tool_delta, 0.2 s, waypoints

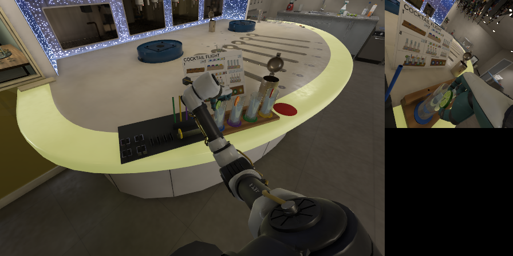R 120 417 630, 15 97 22, 53 -26 81, 30, tips 17 16 124, 14 75 125, 7 45 62, -10 43 56, -22 42 51. Base. Head -35 41. Camera 595, 0 67 74, 100 0 0

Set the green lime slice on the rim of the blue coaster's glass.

R501499504500500500486t501512498i501488498m500500500r500500500l501499501 B500500500 E501500
